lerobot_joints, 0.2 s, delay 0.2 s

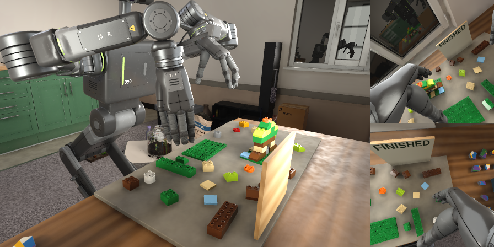R joints 106 49 -82 84 96 -94 82, 544 -245 947, -34 54 -77, 61 -50 -61, 96, tips 15 -12 123, 21 106 124, 4 106 125, -13 107 122, -28 104 102. L joints 114 12 -81 98 69 -97 83, 502 -38 1007, 0 0 -100, -100 0 0, 96, tips 15 12 123, 21 -106 124, 4 -106 125, -13 -107 122, -28 -104 102. Torso joints 189. Base. Camera 880 -691 1117, -57 76 -31, 80 60 1
{"right_j1.pos": 105.7, "right_j2.pos": 49.3, "right_j3.pos": -82.2, "right_j4.pos": 83.7, "right_j5.pos": 95.8, "right_j6.pos": -94.5, "right_j7.pos": 81.8, "right_grip.pos": 100, "right_thumb_x.pos": 14.9, "right_thumb_y.pos": -12.0, "right_thumb_z.pos": 123.1, "right_index_x.pos": 21.1, "right_index_y.pos": 105.7, "right_index_z.pos": 124.2, "right_middle_x.pos": 3.9, "right_middle_y.pos": 106.3, "right_middle_z.pos": 125.3, "right_ring_x.pos": -12.5, "right_ring_y.pos": 106.7, "right_ring_z.pos": 121.6, "right_little_x.pos": -28.2, "right_little_y.pos": 104.4, "right_little_z.pos": 102.2, "left_j1.pos": 113.8, "left_j2.pos": 12.4, "left_j3.pos": -81.1, "left_j4.pos": 98.0, "left_j5.pos": 69.2, "left_j6.pos": -96.6, "left_j7.pos": 82.7, "left_grip.pos": 100, "left_thumb_x.pos": 15.1, "left_thumb_y.pos": 12.0, "left_thumb_z.pos": 123.1, "left_index_x.pos": 21.1, "left_index_y.pos": -105.7, "left_index_z.pos": 124.2, "left_middle_x.pos": 4.0, "left_middle_y.pos": -106.2, "left_middle_z.pos": 125.3, "left_ring_x.pos": -12.5, "left_ring_y.pos": -106.9, "left_ring_z.pos": 121.6, "left_little_x.pos": -28.1, "left_little_y.pos": -104.4, "left_little_z.pos": 102.2, "t1.pos": 189.0, "forward.pos": 0.0, "left.pos": 0.0, "turn_left.pos": 0.0}

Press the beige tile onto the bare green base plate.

{"right_j1.pos": 117.2, "right_j2.pos": 36.1, "right_j3.pos": -98.6, "right_j4.pos": 78.2, "right_j5.pos": 83.1, "right_j6.pos": -95.5, "right_j7.pos": 91.9, "right_grip.pos": 100, "right_thumb_x.pos": 14.9, "right_thumb_y.pos": -12.0, "right_thumb_z.pos": 123.1, "right_index_x.pos": 21.1, "right_index_y.pos": 105.6, "right_index_z.pos": 124.3, "right_middle_x.pos": 3.9, "right_middle_y.pos": 106.3, "right_middle_z.pos": 125.3, "right_ring_x.pos": -12.6, "right_ring_y.pos": 106.7, "right_ring_z.pos": 121.6, "right_little_x.pos": -28.2, "right_little_y.pos": 104.3, "right_little_z.pos": 102.2, "left_j1.pos": 113.9, "left_j2.pos": 12.4, "left_j3.pos": -81.1, "left_j4.pos": 98.0, "left_j5.pos": 69.2, "left_j6.pos": -96.6, "left_j7.pos": 82.7, "left_grip.pos": 100, "left_thumb_x.pos": 15.1, "left_thumb_y.pos": 12.0, "left_thumb_z.pos": 123.1, "left_index_x.pos": 21.1, "left_index_y.pos": -105.7, "left_index_z.pos": 124.2, "left_middle_x.pos": 4.0, "left_middle_y.pos": -106.2, "left_middle_z.pos": 125.3, "left_ring_x.pos": -12.5, "left_ring_y.pos": -106.9, "left_ring_z.pos": 121.6, "left_little_x.pos": -28.1, "left_little_y.pos": -104.4, "left_little_z.pos": 102.2, "t1.pos": 188.9, "forward.pos": 0.0, "left.pos": -0.1, "turn_left.pos": 0.0}
